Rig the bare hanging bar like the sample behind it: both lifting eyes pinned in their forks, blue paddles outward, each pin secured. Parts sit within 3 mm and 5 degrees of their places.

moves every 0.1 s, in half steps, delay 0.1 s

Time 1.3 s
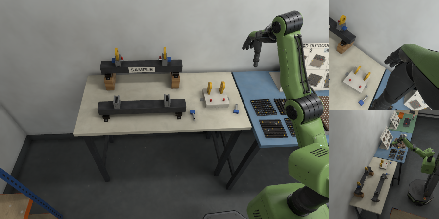C550 R592634439500600500488500599096t515488623i521606624m504606625r487607622e621638371

hold
Rm500498500
Ri498500500m500481499r500489501
Ri496500500m500456485r500458494
Ri495500500m502445462r502437467
Rm502459456r503450448
Ri498500500m502483469r502478458
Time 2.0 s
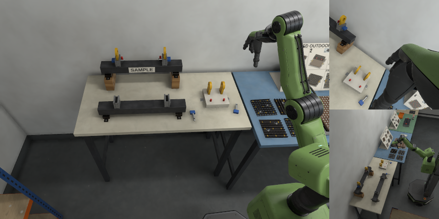C550 R592634439500600500488500599076t515488623i517605624m505552599r488550602e621638371

Rr501496480
Rm500499494r500499493
Rm500500496r500500495
Rr500501496 B500500504
B500500515
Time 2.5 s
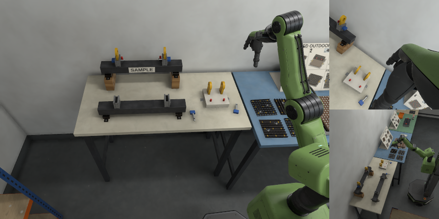C550 R592634439500600500488500599072t515488623i515605624m506544575r490540568e621638371

B500500531
R496500499 B500500545
B500500557
R496500499 B500500565
R498500499 B500500571
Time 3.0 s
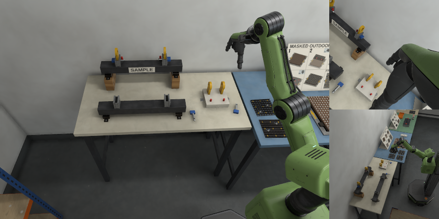C550 R570634435500600500473500596072t515488623i515605624m506544575r490540566e611638372

B500500574
B500500573
B500500568
B500500560
B500500549
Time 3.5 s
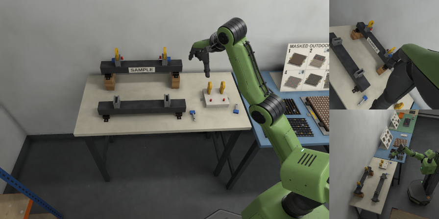C550 R533634419500600500449500586072t515488623i515605624m506544575r490540566e590638369

B500500536
R502500501 B500500521
R503500503
hold
hold
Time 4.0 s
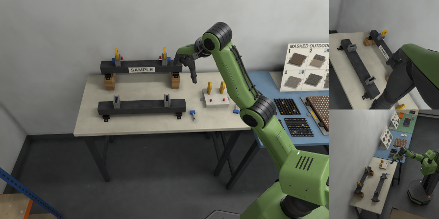C550 R522634412500600500441500581072t515488623i515605624m506544575r490540566e581637366

R500500500
hold
hold
R512510519496502499500t500506502i500494502
R524524541493502498500t500512501i500489501
R537540564489504497500i500488501
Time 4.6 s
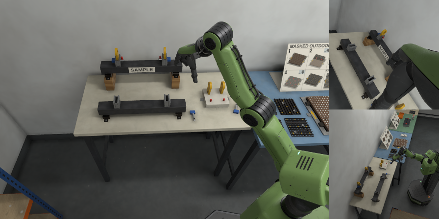C550 R523634413500600499442501582070t515489623i515604624m506544575r490540566e581638368

R546550578487506498500t500511500i500489500
R551554581487508498500t500507500i500498500
R552554579489508497500t500509501i500490501m500500499r500500499
R553556576489510499500t500503500i500497500r500500499
R553556574492510500500t500503500i500497500r501500500
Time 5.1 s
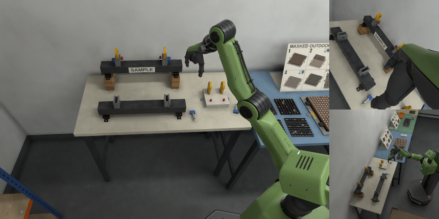C550 R535647432502599488447511584046t515505625i515589626m506544574r490540566e585648383

R555556574492512500500t500502500i500498500r500500501
R557556573494512502500t501517499i501483499m500500498r500500498
R560556572497514503500t500503500i500497500m500500501r499500500
R560558570499514502500t499496499i499505499m500500501
R561560568501514502500t499491500i499510500r500500501
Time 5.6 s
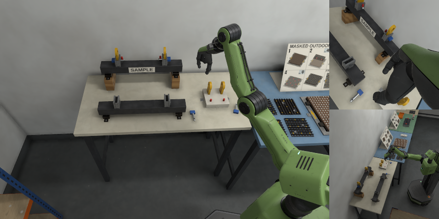C550 R550662452499598482456516589028t516517625i516576626m506544573r490540565e591661396

R563560565502514501500
R562562563504516501500i500501500
R563562561506516500500
R563564559508516500500
R565564558510516499500
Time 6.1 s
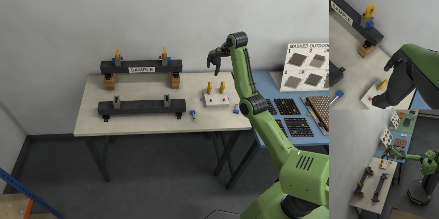C550 R566678469495599485469513594041t515508625i515585625m506544574r490540566e600676406

R564564556510516499500
R562564557510516497500
R562566557510516497500
R563564553512516497500
R554554543510514497500
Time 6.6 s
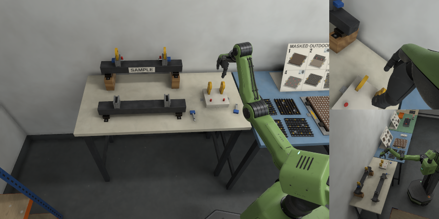C550 R582695485495600494483505598042t515508625i515585625m506544574r490540566e610692411

R540538532508510498500
R521520517
R507508504502502499500
hold
hold
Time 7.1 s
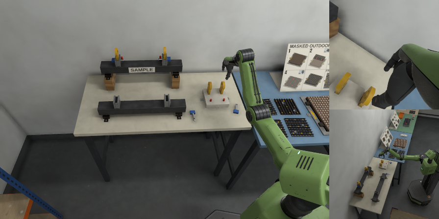C550 R591704493496600500491499600041t515508625i515585625m506544574r490540566e615699412

R503520497499502498500
R507544494501502496500
R507570496500504494500
R507580496500504494500
R503574497
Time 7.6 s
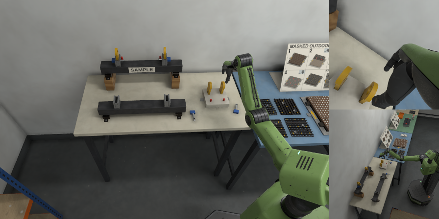C550 R593712492499600501493499600041t515508625i515585625m506544574r490540566e616707412

R501556498499502496500
R499536498
R499522498
hold
R498502501
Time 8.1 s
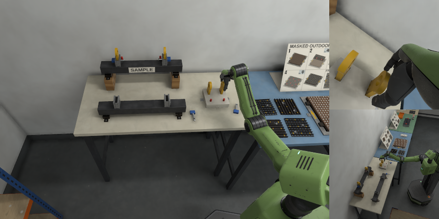C550 R593726492502600500494500600041t515508625i515585625m506544574r490540566e618717410

hold
R500500500
Rt500503500i500496500
Rt500504500i500495500
Rt500504500i500495500
Rt500503500i500495500
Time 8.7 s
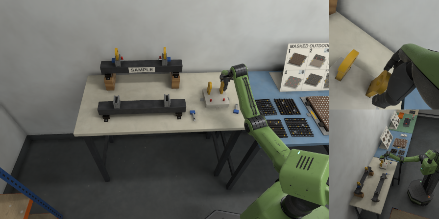C550 R593726492502600500494500600038t515510625i515582625m506544574r490540566e618717410

Rt500503500i500495500
Rt500503500i500495500
Rt500504500i500498500
Rt500504500i500501500
Rt500504500i500501500
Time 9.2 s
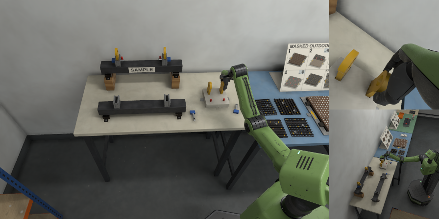C550 R593726492502600500494500600030t515516625i515578626m506544574r490540566e618717410

Rt501505499i501492499
Rt502517497i502481497m500500497r500500498
Rt502527493i503471492r500500497
Rt502529492i503470491m500500497
Rt502531492i503470491m500500497r500500497
Ri504470491m500500497r500500497
Rm500500497
